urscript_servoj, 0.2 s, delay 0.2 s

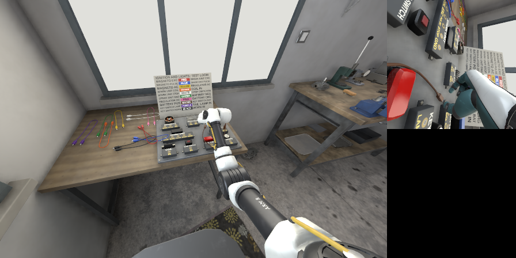R joints 46 7 69 23 -64 -73, 708 -260 57, 51 -35 -79, 55 83 -1, 13, tips 15 27 124, 15 66 126, 6 44 74, -10 40 66, -21 39 59. Torso joints 306. Base. Camera 99 -10 594, 72 -20 -67, -25 -97 2
servoj([0.7957, 0.1178, 1.2096, 0.3928, -1.1083, -1.2699])
rq_move(222)
set_thumb([0.015, 0.027, 0.124])
set_index([0.015, 0.066, 0.126])
set_middle([0.006, 0.044, 0.074])
set_ring([-0.010, 0.040, 0.066])
set_little([-0.021, 0.039, 0.059])
set_torso([0.306])
set_base([0.000, 0.000, 0.0000])

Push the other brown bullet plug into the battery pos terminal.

servoj([0.7899, 0.1181, 1.1295, 0.4112, -1.0269, -1.3086])
set_thumb([0.015, 0.028, 0.124])
set_index([0.015, 0.067, 0.126])
set_little([-0.022, 0.040, 0.059])
set_base([0.000, 0.000, -0.0001])
